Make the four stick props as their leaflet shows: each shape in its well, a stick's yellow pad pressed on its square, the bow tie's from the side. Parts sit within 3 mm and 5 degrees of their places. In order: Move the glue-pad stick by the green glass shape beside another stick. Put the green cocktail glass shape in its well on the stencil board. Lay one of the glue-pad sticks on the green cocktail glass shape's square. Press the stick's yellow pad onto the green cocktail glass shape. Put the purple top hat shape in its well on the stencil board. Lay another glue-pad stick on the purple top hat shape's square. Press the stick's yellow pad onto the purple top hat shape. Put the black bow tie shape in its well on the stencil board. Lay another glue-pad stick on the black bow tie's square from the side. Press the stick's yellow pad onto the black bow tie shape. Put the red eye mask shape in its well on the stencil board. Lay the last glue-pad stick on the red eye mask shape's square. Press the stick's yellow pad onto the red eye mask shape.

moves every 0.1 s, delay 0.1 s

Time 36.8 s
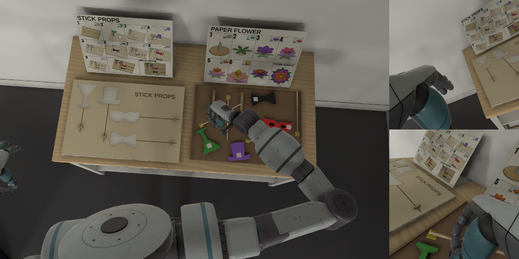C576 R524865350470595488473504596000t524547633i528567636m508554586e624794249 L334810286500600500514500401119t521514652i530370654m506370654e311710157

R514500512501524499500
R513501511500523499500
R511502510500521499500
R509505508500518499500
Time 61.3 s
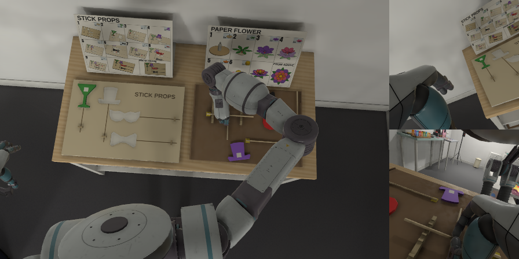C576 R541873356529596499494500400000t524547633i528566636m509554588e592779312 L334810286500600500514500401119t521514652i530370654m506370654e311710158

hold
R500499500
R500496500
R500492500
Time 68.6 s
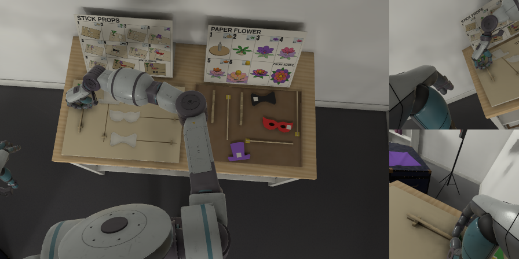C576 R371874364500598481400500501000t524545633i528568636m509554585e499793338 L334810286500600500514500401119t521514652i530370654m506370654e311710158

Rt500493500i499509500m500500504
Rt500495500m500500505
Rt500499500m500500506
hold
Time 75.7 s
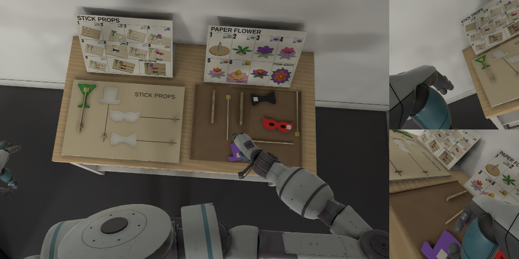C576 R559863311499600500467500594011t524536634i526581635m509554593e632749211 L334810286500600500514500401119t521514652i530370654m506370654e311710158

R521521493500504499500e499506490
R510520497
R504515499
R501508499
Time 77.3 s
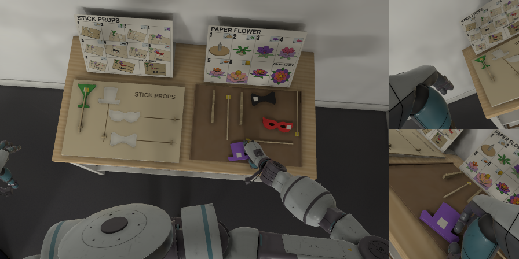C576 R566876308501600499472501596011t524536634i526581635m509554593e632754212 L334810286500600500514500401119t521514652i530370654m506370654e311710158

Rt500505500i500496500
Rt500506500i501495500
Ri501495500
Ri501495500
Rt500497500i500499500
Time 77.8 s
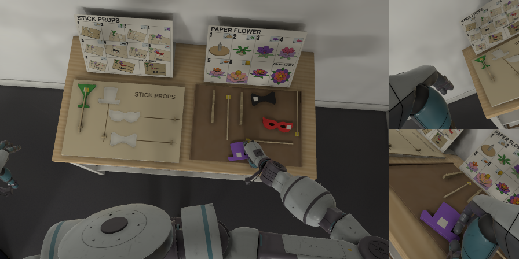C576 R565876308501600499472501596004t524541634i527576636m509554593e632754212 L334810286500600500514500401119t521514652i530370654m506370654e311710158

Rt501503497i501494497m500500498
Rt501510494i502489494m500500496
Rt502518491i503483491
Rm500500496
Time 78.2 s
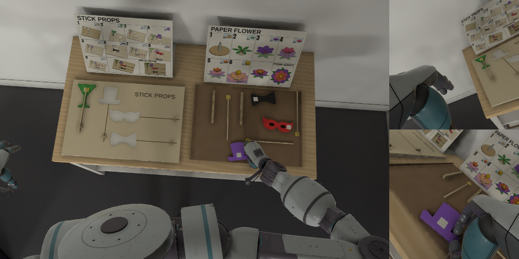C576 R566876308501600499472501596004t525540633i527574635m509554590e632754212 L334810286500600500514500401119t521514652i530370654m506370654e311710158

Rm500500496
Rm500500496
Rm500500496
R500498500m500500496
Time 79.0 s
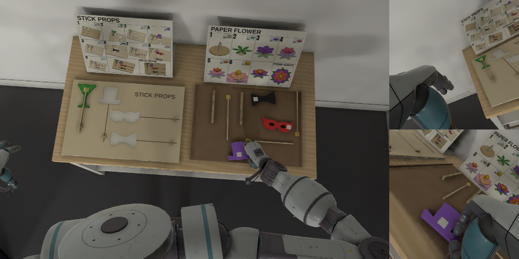C576 R565872308500600499472501596004t525540633i527574636m509554580e632752211 L334810286500600500514500401119t521514652i530370654m506370654e311710158

R501487500
R500490500
hold
R500499501
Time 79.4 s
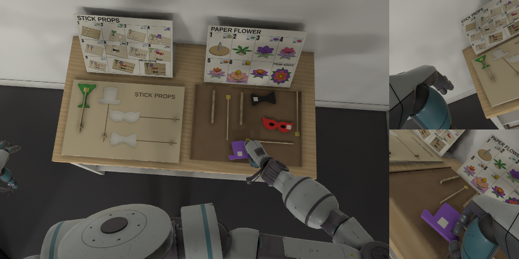C576 R565868308501600499472501596005t525540634i527574636m509555579e632749209 L334810286500600500514500401119t521514652i530370654m506370654e311710158

hold
hold
R498494501
R494487503
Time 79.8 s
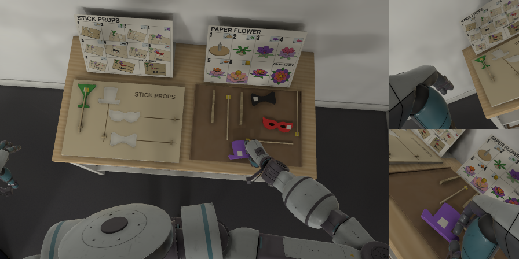C576 R565867308501600499472501596005t525540634i527574636m509555579e632749209 L334810286500600500514500401119t521514652i530370654m506370654e311710158

R485485508
R475488514e502512518
R464493520500501500500
R458496525
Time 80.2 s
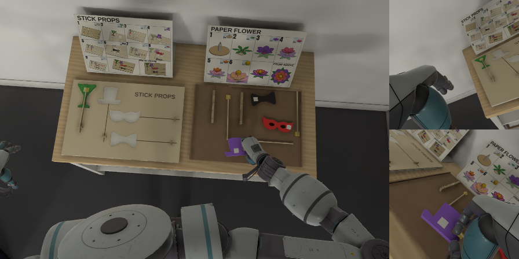C576 R555862314500600499472501596005t525540634i527574636m509555579e633753216 L334810286500600500514500401119t521514652i530370654m506370654e311710158

R454498527500501500500
R453500527500502500500
R452500526
R451500525501501500500
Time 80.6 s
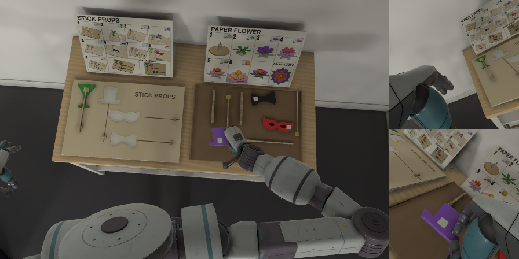C576 R535862326500600499474501597005t525540634i527574636m509555579e631761244 L334810286500600499514499401119t521514652i530370654m506370654e311710158

R451500525501501500500
R451499525500501500500e478512568
R451500523500502500500e473511567
R451499523e470510563
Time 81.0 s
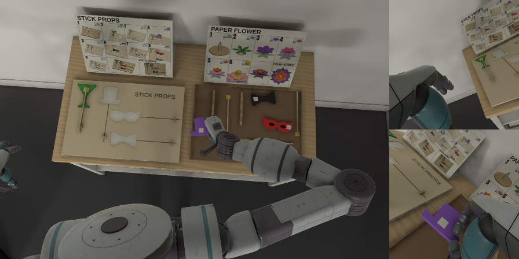C576 R513862337500600499477501597005t525540634i527574636m509555579e622766274 L334810286500600499514500401119t521514652i530370654m506370654e311710158

R450500523501501500500e467510560
R450499523501501501500e463510556
R450500521500501500500e461510553
R450500520500501500500e458510549
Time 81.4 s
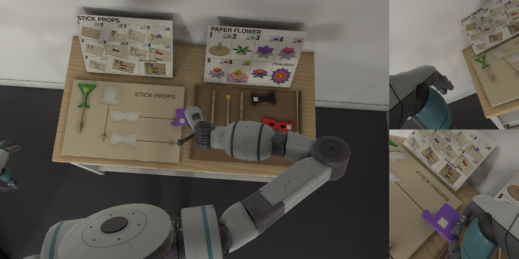C576 R492862347500600499478501598004t525540634i527574636m509555579e606771299 L334810286500600499514499401119t521514652i530370654m506370654e311710158

R449499520e456510545
R449500518501502500500e454509543
R448500518t500518491m500501499e453508540
R448499518500501501500e453508535
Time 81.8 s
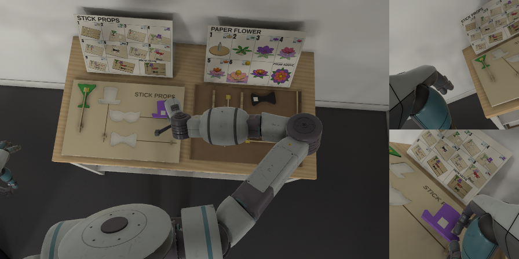C576 R469862355500600499480501598005t525540634i527574636m509556579e586774318 L334810286500600499514499401119t521514652i530370654m506370654e311710158

R448499517500501501500e452508531
R449500516501502500500e451508528
R448499516e450507525
R448500515501501501500e450507522
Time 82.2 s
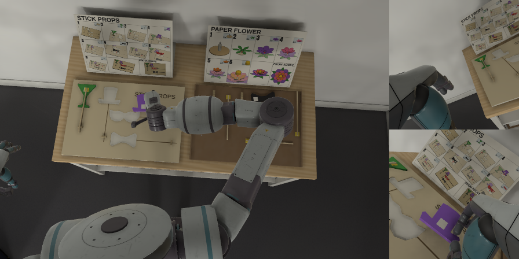C576 R450862362499600499483501598005t523540634i527574636m509556578e564778331 L334810286500600499514500401119t521514652i530370654m506370654e311710158

R447500514501501501500e450507520
R448500514e449507517
R450501513501501500500e451506513
R454505512501502501500e454507509
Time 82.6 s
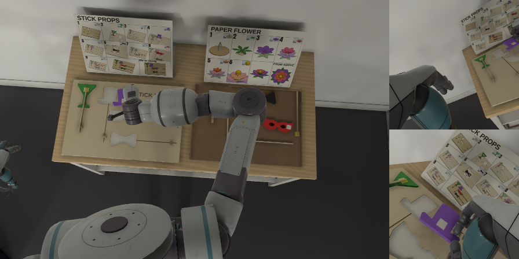C576 R424862369499600499484501599005t523540634i527574636m509556578e542780339 L334810286500600499514500401119t521514652i530370654m506370654e311710158

R464512510
R476518507
R488517504
R496513501
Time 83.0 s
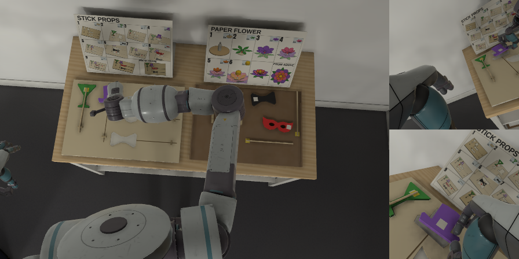C576 R412867372499600499485500599005t523540634i527574636m509556578e530785340 L334810286500600499514499401119t521514652i530370654m506370654e311710158

R500508500
R500504500500500500500
R500500500
hold
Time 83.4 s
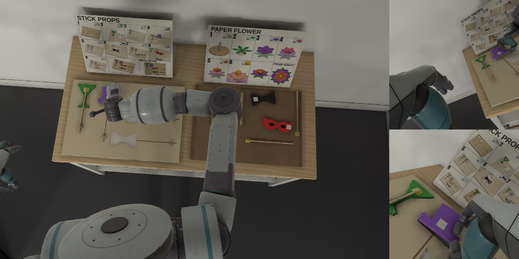C576 R412870372498600500485500599005t523540634i527574636m509556578e529787340 L334810286500600500514500401119t521514652i530370654m506370654e311710158

R501500500500501501500
R500502500500503502500
R500504500500504503500
R500504500499505503500e500504499
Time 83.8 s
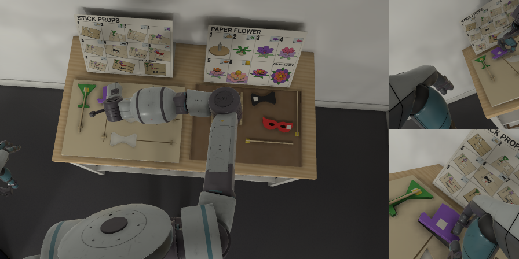C576 R412871372496600500489500599005t523540634i527574636m509556578e530788339 L334810286500600500514500401119t521514652i530370654m506370654e311710158

R500504499499504502500e499503500
R499504499500502501500e499503500
R500505500e499503499
R500504501
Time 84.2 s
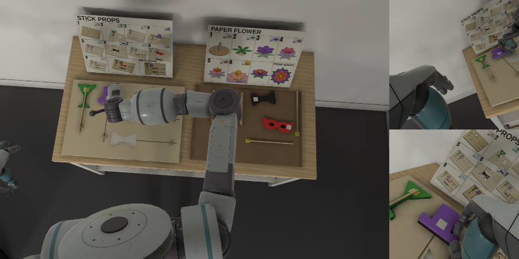C576 R412873372494600499493500600005t523540634i527574636m509556578e529789339 L334810286500600500514500401119t521514652i530370654m506370654e311710158

R500505500
R500504499
R500502500
R500502500
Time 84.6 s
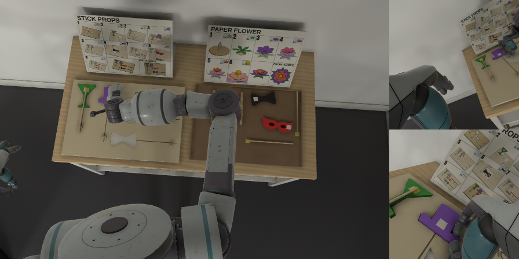C576 R412874372494600499493500600005t523540634i527574636m509556578e529790339 L334810286500600500514500401119t521514652i530370654m506370654e311710158

R500503500
R500500500
hold
hold
Rt503517491
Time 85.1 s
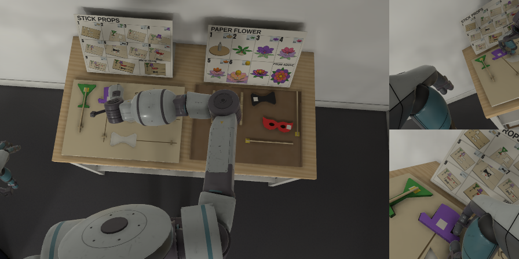C576 R412874372494600499493500600005t523540634i527574636m509556578e529791339 L334810286500600500514500401119t521514652i530370654m506370654e311710158

hold
hold
Rt502513494i502487493
Rt501505498i501495498
Rt500499500i500501500
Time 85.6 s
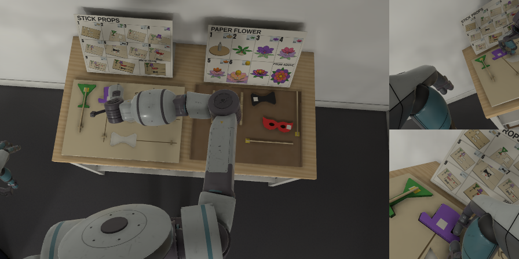C576 R412874372494600499493500600005t523540634i527574636m509556578e529791339 L334810286500600500514500401119t521514652i530370654m506370654e311710158

hold
Rt500498500i500502500
Rt500497500i499503500m500499503
Rt500495500i499506500m500498508
Rt500497500m500498509
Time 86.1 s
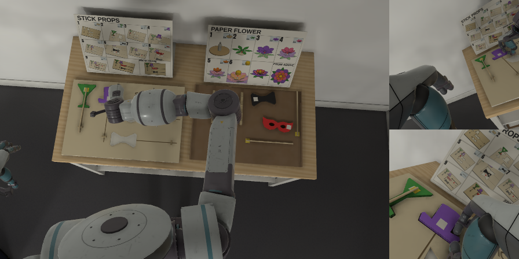C576 R412875372494600499493500600010t523536633i526578636m509555582e529791339 L334810286500600500514500401119t521514652i530370654m506370654e311710158

Rt501499500m500499509
Rm500500506
Rm500501504
hold
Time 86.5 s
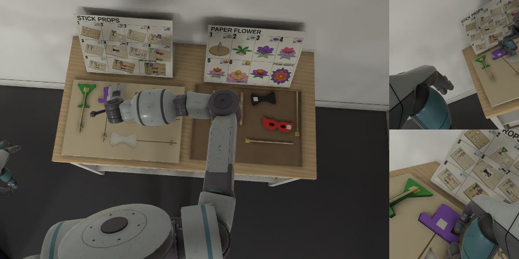C576 R412875372494600499493500600012t524535633i526581636m509554591e529791339 L334810286500600500514500401119t521514652i530370654m506370654e311710158

R500499500m500500501
R501493500
R502486500t500501500i500498500m500500501
R507478499500498500500t500505500i501494500
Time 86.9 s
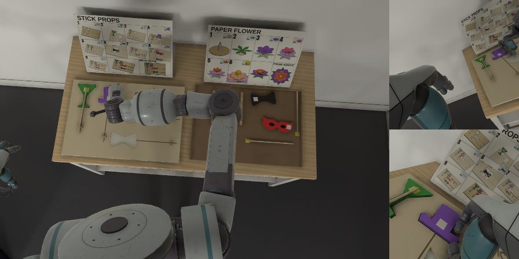C576 R412872372494600499493500600012t524535633i526581636m509554592e530789339 L334810286500600500514500401119t521514652i530370654m506370654e311710158

R514474498500496501500e522482501
R528476497499491502500i501495500e540479497
R541481496499487502500e555481491
R550490496499484502500t500502500e564485484
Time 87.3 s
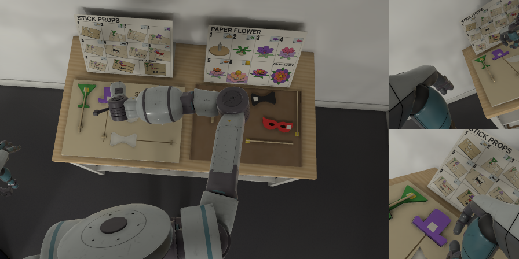C576 R420862371492600499483500599004t524540634i527574636m509554593e546781337 L334810286500600500514500401119t521514652i530370654m506370654e311710158

R553496495499483502500t500503500e566486479
R554500495498483503500t500501498i500497498m500500499e565486474
R554501495498483503500t500500499i500500499m499500500e562484471
R554500496498483503500t500501500e557481470
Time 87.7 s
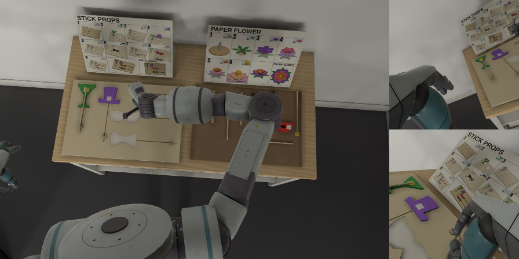C576 R443861369490599496459500591001t524542633i527572635m509554593e573775327 L334810286500600500514500401119t521514652i530370654m506370654e311710157

R554501495498483502500i500501501e552480469
R554501495498483502500e546478469
R553500496497482502500m501500500e539475471
R552501496497483502500e533474473
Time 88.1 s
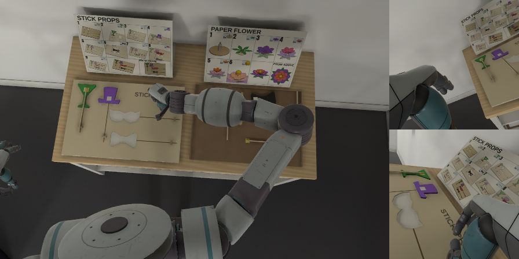C576 R469861365489599490434500576000t525543633i527573635m508554593e593766314 L334810286500600500514500401119t521514652i530370654m506370654e311710157

R549500496497484502500e526472477
R546500497497486502500e521476480
R543500499498487501500e521493478
R543501498498486501500e524514472
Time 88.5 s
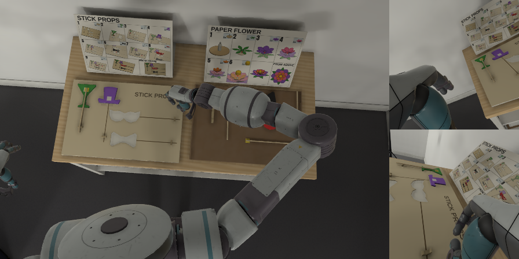C576 R486860364489598486421500562000t525543633i527573636m509555593e604758303 L334810286500600500514500401119t521514652i530370654m506370654e311710158

R548502496497485501500e524520469
R552501495497483501500e520515472
R553500495497482501500e515509478
R553501496497483501500e511506483
